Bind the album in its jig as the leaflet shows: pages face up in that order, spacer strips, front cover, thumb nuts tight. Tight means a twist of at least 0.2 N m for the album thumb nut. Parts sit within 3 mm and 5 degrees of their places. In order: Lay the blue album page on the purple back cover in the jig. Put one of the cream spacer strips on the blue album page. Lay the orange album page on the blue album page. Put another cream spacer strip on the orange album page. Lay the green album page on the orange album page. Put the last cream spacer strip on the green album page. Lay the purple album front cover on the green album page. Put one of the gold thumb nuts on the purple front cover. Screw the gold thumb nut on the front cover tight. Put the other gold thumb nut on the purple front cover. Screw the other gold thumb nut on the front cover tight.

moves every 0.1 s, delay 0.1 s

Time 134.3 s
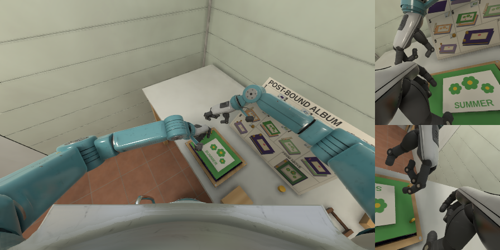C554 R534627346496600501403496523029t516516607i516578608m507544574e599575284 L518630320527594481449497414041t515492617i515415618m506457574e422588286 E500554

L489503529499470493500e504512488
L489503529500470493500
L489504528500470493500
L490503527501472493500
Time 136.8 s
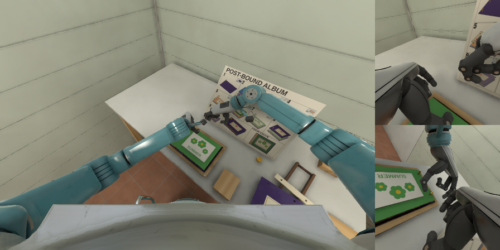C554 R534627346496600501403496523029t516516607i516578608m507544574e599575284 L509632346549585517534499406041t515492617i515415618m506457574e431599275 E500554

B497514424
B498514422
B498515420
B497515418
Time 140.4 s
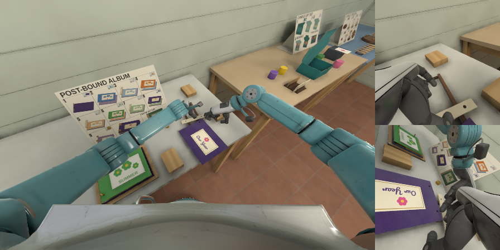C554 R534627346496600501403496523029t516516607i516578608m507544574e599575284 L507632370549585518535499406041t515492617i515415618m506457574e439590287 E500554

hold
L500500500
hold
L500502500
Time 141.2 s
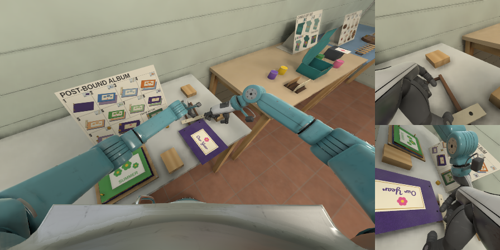C554 R534627346496600501403496523029t516516607i516578608m507544574e599575284 L505638374548585521536502407041t515492617i515415618m506457574e442589287 E500554

L500513500
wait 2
L499502500
Lt498500501
L499503500
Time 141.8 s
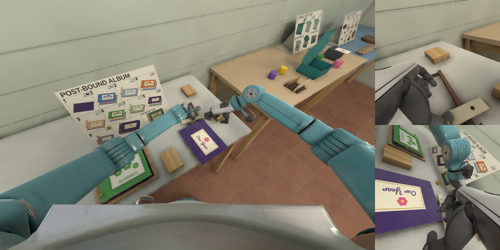C554 R534627346496600501403496523029t516516607i516578608m507544574e599575284 L505642375549585521535502406040t517491617i515415618m506457574e444590286 E500554

Lt498501501
Lt497501501
L499502501
L498501504
L497502507
L496502509t497499500
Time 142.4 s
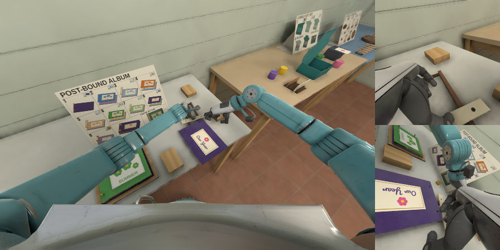C554 R534627346496600501403496523029t516516607i516578608m507544574e599575284 L505642376549585521535502406042t516493618i515415618m506457574e444589287 E500554

L495502509
L495501509t496498499
L495501509
L496501510
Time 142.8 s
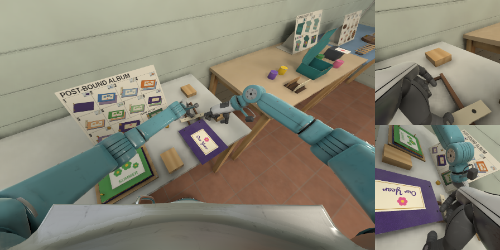C554 R534627346496600501403496523029t516516607i516578608m507544574e599575284 L503642380549585521535502407041t514492617i515415618m506457574e446587289 E500554

L496502509
L497502506
Lt499499500
hold
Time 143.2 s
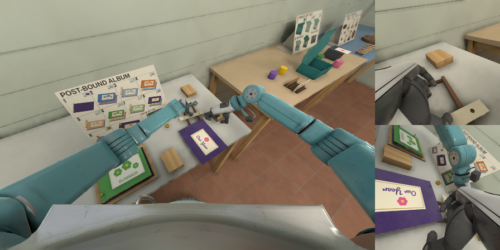C554 R534627346496600501403496523029t516516607i516578608m507544574e599575284 L503642382549585521535502407041t514492617i515415618m506457574e447585290 E500554

hold
L500496496t501500500i500506492
L502492492i501511490
L505493488500500500500t501499500i501508495
L507499485499500500500t501494497i500499503m500500499
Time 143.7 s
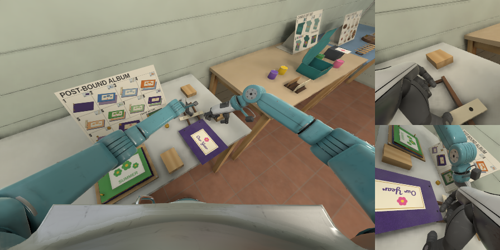C554 R534627346496600501403496523029t516516607i516578608m507544574e599575284 L503640380549585521536503407037t515491617i515421611m506457574e445586289 E500554

L508502484t500498497i500498498m500500501
L506502486499500500500t501494491i500500496
L503502491t501492492m500500501
Lt501495494i501503499
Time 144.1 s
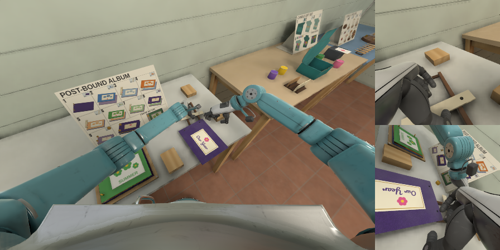C554 R534627346496600501403496523029t516516607i516578608m507544574e599575284 L506640374549585520536501407032t515487613i516423609m506457574e444590286 E500554

Li500504500
L500500500t500500499i500501500
L500501500t500497499i500502499m500500499
L500506498500499499500t500499500i500501500
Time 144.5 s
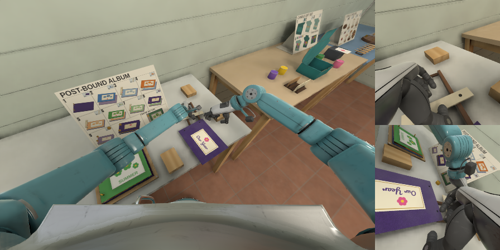C554 R534627346496600501403496523029t516516607i516578608m507544574e599575284 L506640373549585520536501407025t516482607i516426608m506457575e443590286 E500554

L500512496499498499500t500498499i500503499m500500499
L500515496t501497499i501505499m500500497
L500513499500499500500t500501500i500501500m500500501
L500508500t500500501i499498501m500500501
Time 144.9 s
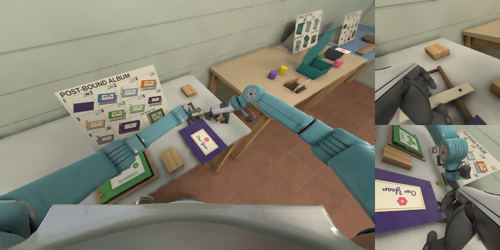C554 R534627346496600501403496523029t516516607i516578608m507544574e599575284 L506644372549585520537500407021t516479606i517429607m506457573e445591285 E500554

Li499497501
Li500498500
hold
Lt501497500i501503500
Lt501491499i501509500
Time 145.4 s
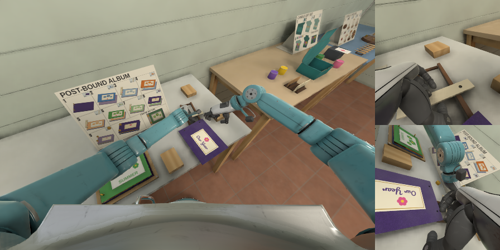C554 R534627346496600501403496523029t516516607i516578608m507544574e599575284 L506646372549585520538500407022t516479607i517427607m506457574e446592284 E500554

Lt501488499i501512500
L501500500i501511500
Lt500496500i500502500
Lt500504499i501502498
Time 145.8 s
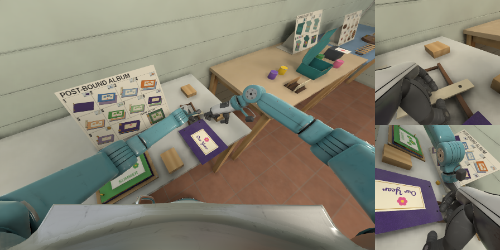C554 R534627346496600501403496523029t516516607i516578608m507544574e599575284 L506646372549585520538500407009t517471607i517436608m506457574e446592284 E500554

Lt500502498i501504497m500500497
Lt500499498i501506497
Lm500500497
L500499500t501493498i501506498m500500497
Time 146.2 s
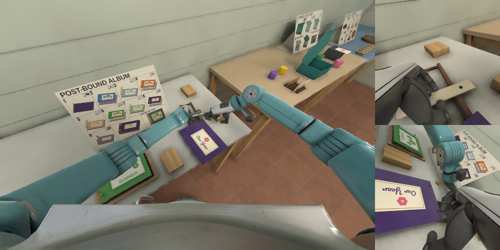C554 R534627346496600501403496523029t516516607i516578608m507544574e599575284 L506646372549585520538500407010t517473606i518438607m506457571e446592284 E500554

L499493500i501507498m500500497
L499486500i501508498m500500497
L496476496500502500500t500496498i501507498m500500497e483499503
L491471491500504500500t499498499i501506498m500500497e472500501
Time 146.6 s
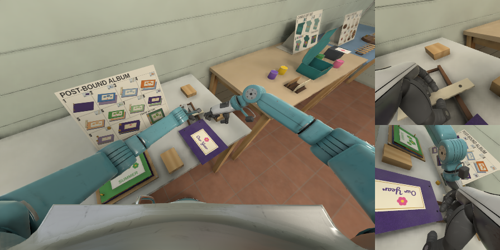C554 R534627346496600501403496523029t516516607i516578608m507544574e599575284 L506644372549585520538500407009t518471606i518437608m506456568e444592284 E500554

L479478481500508500500i501505498m500500497
L469488470499513500500i501506497
L463496464499516500500t500497498m500499498
L462499463500517499500t500496497i501507496
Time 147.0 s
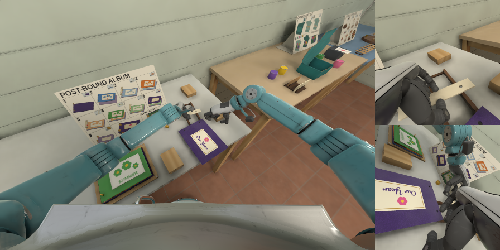C554 R534627346496600501403496523029t516516607i516578608m507544574e599575284 L498634364550585515527501404009t517471607i518437609m506456565e428593282 E500554

L462501463500517499500t500495497i501508496e441489480
L462501464499516500500m500499499e444483482
L462501464499516500500e448478481
L462502463499517500500e451474481
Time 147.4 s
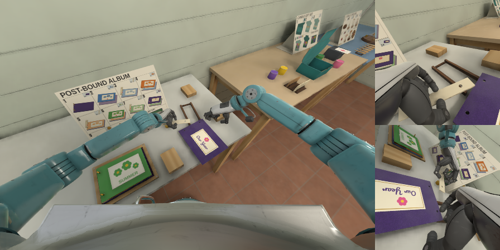C554 R534627346496600501403496523029t516516607i516578608m507544574e599575284 L480634346552585501502501400010t517471607i518437608m506455563e398588271 E500554

L462501464499517499500
L462500464499516499500
L462500464500516500500
L462501464500516500500
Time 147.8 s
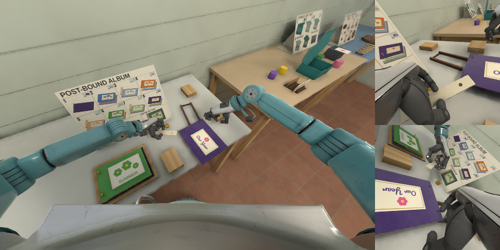C554 R534627346496600501403496523029t516516607i516578608m507544574e599575284 L466634332552585490481500402009t517471607i518438607m506455563e385578265 E500554

L462501464499516500500
L462501465499516500500
L462500465500516499500
L462500465500516499500
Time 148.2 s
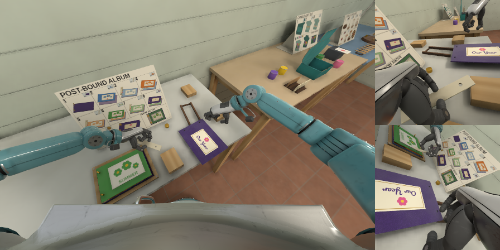C554 R534627346496600501403496523029t516516607i516578608m507544574e599575284 L450635317548585478459500409009t517471607i518439607m506455563e373564257 E500554

L462500464500516500500
L463500464499516500500
L463500465499516500500
L462501465500516500500
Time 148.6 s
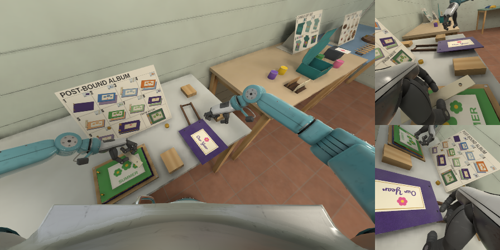C554 R534627346496600501403496523029t516516607i516578608m507544574e599575284 L433635299541585467437500422009t517471607i518439607m506455563e366555245 E500554

L463501465500516500500
L464501466499516500500
L467502468499514500500
L471505472500512500500
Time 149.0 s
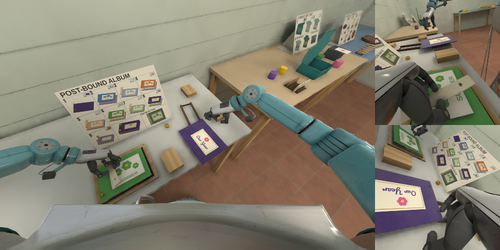C554 R534627346496600501403496523029t516516607i516578608m507544574e599575284 L419635286533585459423500436009t517471607i518439607m506455563e365549241 E500554

L479509480500509500500
L487512488499506500500t501494496i501506499
L494509494
Lt500497496i500504499
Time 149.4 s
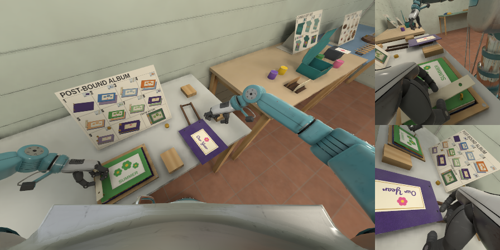C554 R534627346496600501403496523029t516516607i516578608m507544574e599575284 L409638277528585455415500447009t517471607i518438607m506455563e364548240 E500554

Lt499499497i500503499
Lm500501501
hold
L500500501502501502500m500501502
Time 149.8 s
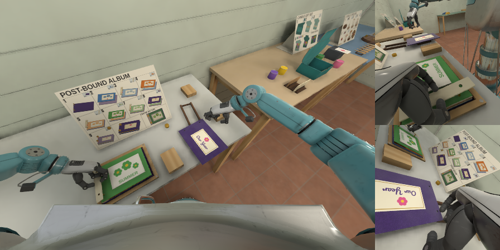C554 R534627346496600501403496523029t516516607i516578608m507544574e599575284 L409639276528585455415500448010t517471606i518437608m506455563e365549240 E500554

L500500501503501505500
L500500500503500506500
L500500500503500506500
L500501500503501505500
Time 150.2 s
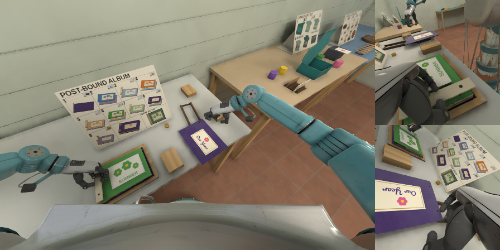C554 R534627346496600501403496523029t516516607i516578608m507544574e599575284 L408639276522588458414496448010t517472606i518437608m506456565e364546239 E500554

L500501500503501505500
L500500500502500503500
hold
hold
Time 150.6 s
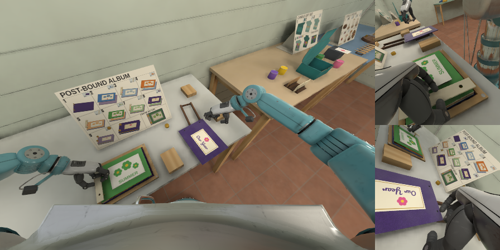C554 R534627346496600501403496523029t516516607i516578608m507544574e599575284 L408640276516590461414493449010t517471606i518437608m506456565e364545238 E500554

L500501500498497501500
L500502500497495502500
L500502500498497502500
L500501500499499501500
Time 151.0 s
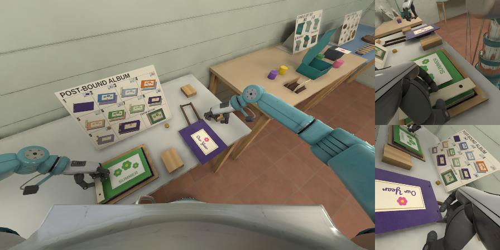C554 R534627346496600501403496523029t516516607i516578608m507544574e599575284 L408640276517590459416491446010t517471606i518437608m506456565e364545238 E500554

L500501500
L500502500
L500503500
hold
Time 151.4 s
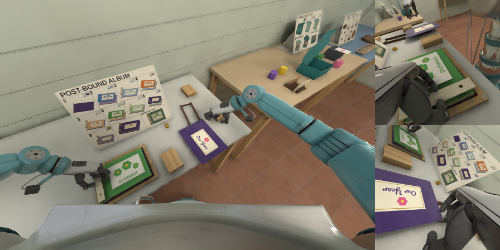C554 R534627346496600501403496523029t516516607i516578608m507544574e599575284 L408641276516590459417490445010t517471606i518437608m506456565e364545239 E500554

L500502500
L500503500
hold
hold
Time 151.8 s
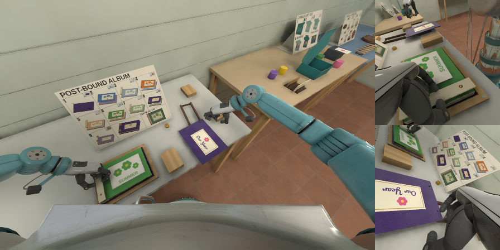C554 R534627346496600501403496523029t516516607i516578608m507544574e599575284 L408642276516590459417490445010t517471606i518437608m506456565e364546239 E500554

hold
L500501500
L501503500
L501505500500500501500
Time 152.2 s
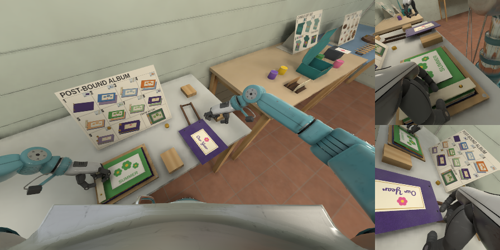C554 R534627346496600501403496523029t516516607i516578608m507544574e599575284 L408642276516590459417490445010t517471606i518437608m506456565e364547239 E500554

L501506500
hold
hold
R493498495500499500500 Lt501498499
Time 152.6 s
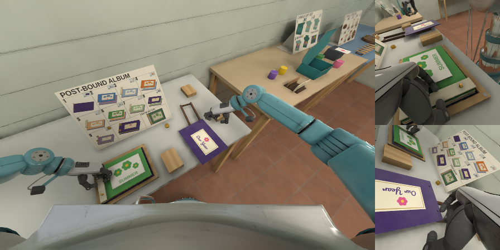C554 R534627346496600501403496523029t516516607i516578608m507544574e599575284 L409644276515590459417489445010t517472606i518438608m506456565e364548239 E500554

R485497490500498500500 Lt500499500i500501500
R477495485500498500500 Lt500501500i500499500
R471493482500497499500 L500499500
R467492479500496499500 L500494500t500502499i500498500
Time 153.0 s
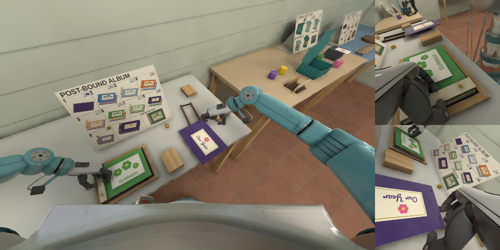C554 R529626342496600501402496521029t516516607i516578608m507544574e599576284 L408644276515590459417489445010t517472607i518437608m506456565e364547239 E500554

R465492477500496500500 L500486500t500503500i500497500
R464492477500496500500 L501472502t499506500i499493500m500500501
R463492476500496500500 L504462507501501501500t499510501i499488500m500501505
R464491477500496499500 L513464525504504501500t498508501i498489500m500500506
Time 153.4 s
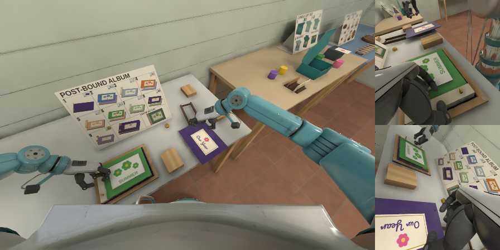C554 R514622333497600501401497515029t516516607i516578608m507544574e594578286 L409637277515590459417489445016t517476606i518434608m506456565e364543238 E500554

R464492477499496499500 L522473542506508502500t500505500i499493499m500500506
R464492477499496500500 L527481553507510502500m500500505
R464492477500496500500 L528486555508510502500
R464491476500496500500 L529488555508511501500e515535539
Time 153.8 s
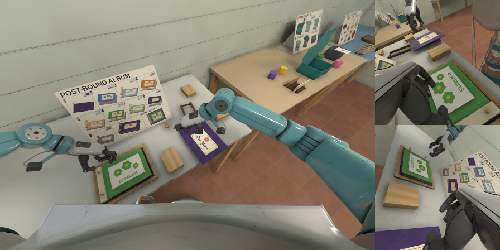C554 R497618322498600500400498509029t516516607i516578608m507544574e584579290 L418624295508594466411491455028t516483607i516423607m506457573e366551246 E500554

R464491476500496500500 L529488555509511501500
R464491477500496499500 L529488556509511501500
R464492477500496499500 L529489555509510501500
R465492477500496500500 L529489555509510501500
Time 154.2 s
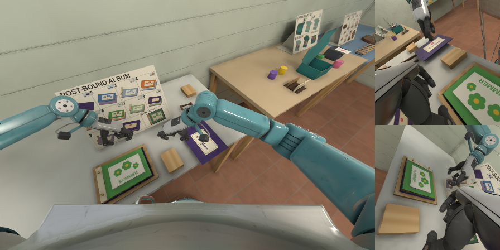C554 R484615313499600500400499504029t516516607i516578608m507544574e575580293 L428620316503597475406494467028t516483607i516423607m506457574e373561260 E500554

R468492479500496500500 L529489554509510500500
R472493482500497500500 L529488554509511500500
R477495485500498500500 L528488554509511500500
R483496489500498500500 L526489551509510500500
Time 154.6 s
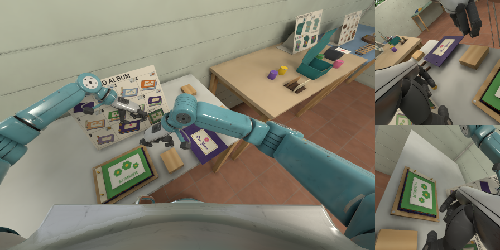C554 R470612304500600500400500498029t516516607i516578608m507544574e563580295 L440616340500599487402497481028t516483607i516423607m506457574e388566280 E500554

R488497492 L524491546508508499500
L519493537507507499500
R498500499 L513495527505505499500
L506497515
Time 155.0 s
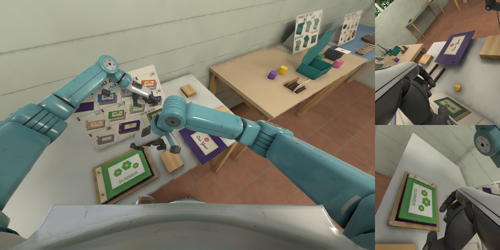C554 R464611301500600500400500497029t516516607i516578608m507544574e557580295 L450611360500600497400500494028t516483607i516423607m506457574e406563295 E500554

hold
hold
L500501500501500500500
L500501500
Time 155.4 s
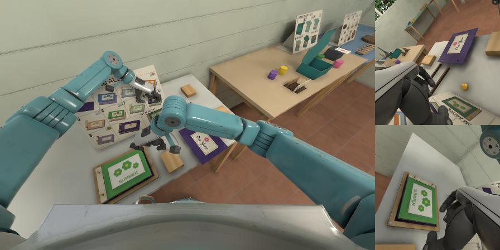C554 R464611301500600500400500497029t516516607i516578608m507544574e557580295 L452611364500600500400500496028t516483607i516423607m506457574e410562298 E500554

B500499499
B498491491
B496477476
B493463460
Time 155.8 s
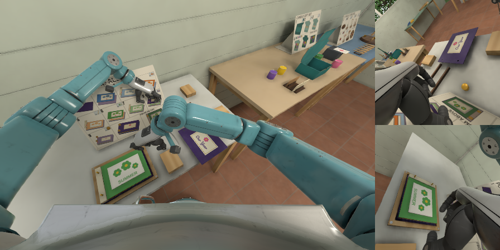C554 R465611301500600500400500497029t516516607i516578608m507544574e558580295 L452611364501600500400501496028t516483607i516423607m506457574e411562298 E500554

B490452450
B489448446
B489452449
B491461458
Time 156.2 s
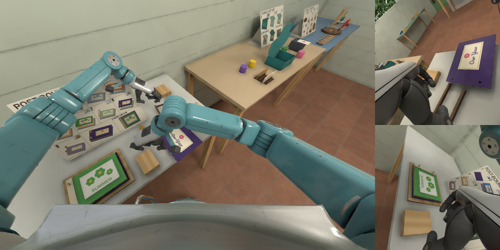C554 R464611301500600500400500497029t516516607i516578608m507544574e557580295 L452611363500600500400500496028t516483607i516423607m506457574e410562298 E500554

R498500499 B495474473
B498490489
hold
hold
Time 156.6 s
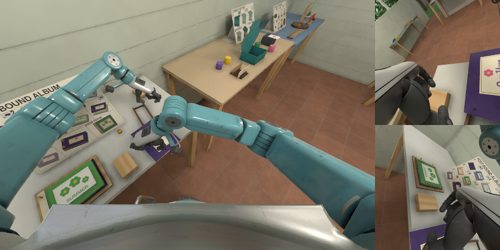C554 R464611300499600500400499497029t516516607i516578608m507544574e556580295 L452611363500600500400500496029t516483607i516423607m506457574e409562298 E500554

hold
hold
hold
hold
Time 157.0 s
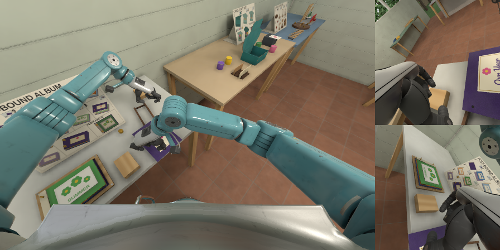C554 R464611300500600500400500497029t516516607i516578608m507544574e557580295 L452611364500600500400500496029t516483607i516423607m506457574e410562298 E500554

hold
hold
hold
R500505500e499507499 L500506500e503511500
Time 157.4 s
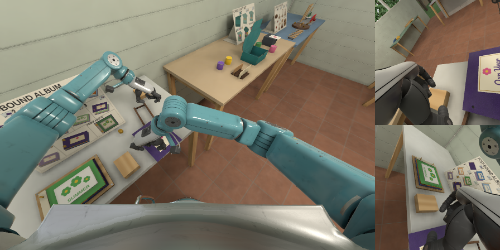C554 R464611300500600500400500497029t516516607i516578608m507544574e557580295 L452611364500600500400500496029t516483607i516423607m506457574e410562298 E500554

R500514500e499517499 L500514500e505525500
R500522500e499525500 L500523500e506535500
R500526501e499528500 L500527501e505536500
R500525500e499528500 L500526500e504534501
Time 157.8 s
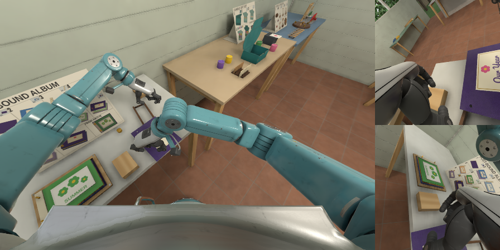C554 R464612299500600500400500497029t516516607i516578608m507544574e557581293 L452612362500600500400500496029t516483607i516423607m506457574e412566297 E500554

R500521500e499525501 L500521500e502530501
R500518500e499523503 L500518500e501528501
R500517500e498523504 L500516500e500528501
R500512500e498520505 L500511500e500526502
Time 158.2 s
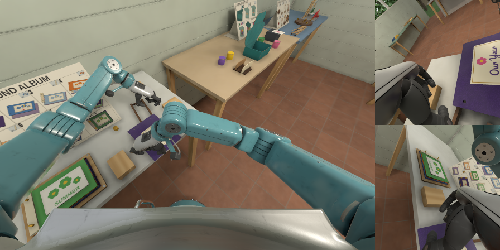C554 R464613297500600500400500497029t516516607i516578608m507544574e557584291 L452613360500600500400500496029t516483607i516423607m506457574e413571294 E500554

R500504500e498511503 L500503500e501515501
hold
hold
hold
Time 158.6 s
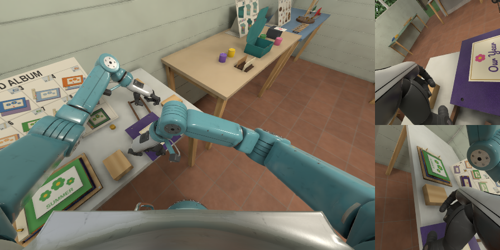C554 R464610295500600500400500497029t516516607i516578608m507544574e556584290 L452610358500600501400500496029t516483607i516423607m506457574e413573292 E500554

L500502500
R500504501 L501505500
R500513502 L501513499
R500522503 L502521498
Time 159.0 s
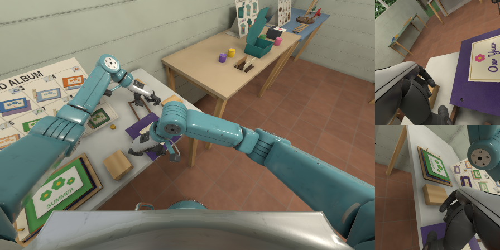C554 R464611295500600500400500497029t516516607i516578608m507544574e556584290 L452611358500600500400500496029t516483607i516423607m506457574e413573293 E500554

R500527504 L502527499500501500500
R500527503 L502528499
R500523501500501500500 L501523499
R500516501 L500516500
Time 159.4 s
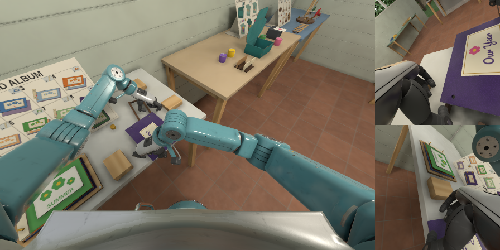C554 R464622296500600500400500497029t516516607i516578608m507544574e557588287 L453623357500600500400500497029t516483607i516423607m506457574e416577291 E500554

R500508500 L500508500
hold
hold
hold
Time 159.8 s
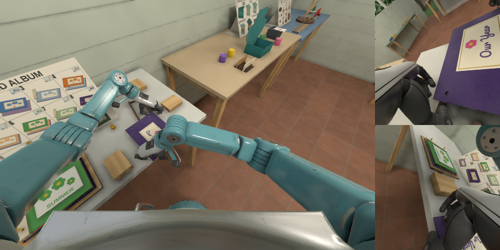C554 R464625297500600500400500498029t516516607i516578608m507544574e558589286 L453625357500600500400500497029t516483607i516423607m506457574e416577291 E500554

R500500503t501504500i501496500 L500500496t500496500i500504501
R501500507t501510500i501490500 L500499493t501490500i501510501
Rt502512500i502488500 Lt501488500i501512500
R500499502t501510500i501488500 L500499498499500500500t501495500i501509500
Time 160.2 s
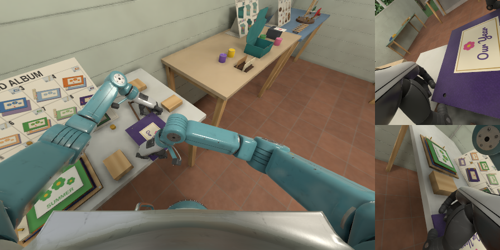C554 R465625298500600500400500497021t517522607i517572608m507544574e558589286 L453625356500600500400500497021t516479607i517428609m506457574e415578290 E500554

Rt499498499i500500499 Lt500502499i500501498
Rt498499498i500499498m500500497 Lt501500498i501502497m500500497
Rt498502497i500498497 Lt501496498i501503497
Rm500500497 Lm500500497
